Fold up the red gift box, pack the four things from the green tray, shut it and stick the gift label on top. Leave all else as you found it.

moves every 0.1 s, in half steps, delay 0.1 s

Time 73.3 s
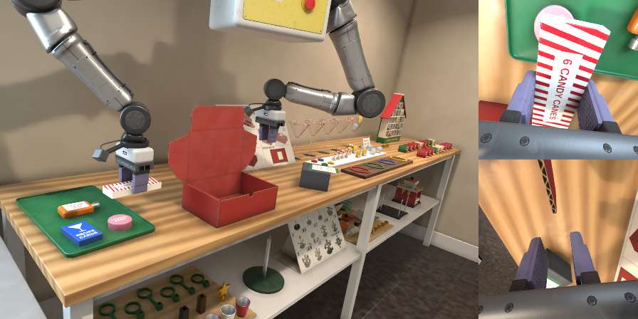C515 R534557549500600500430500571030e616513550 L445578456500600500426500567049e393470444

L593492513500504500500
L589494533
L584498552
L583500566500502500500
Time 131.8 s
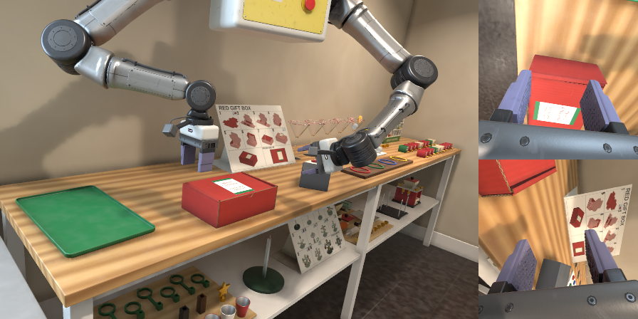C515 R559560502436542564471409530060e635489516 L482561459500600500430500571060e402496461

done
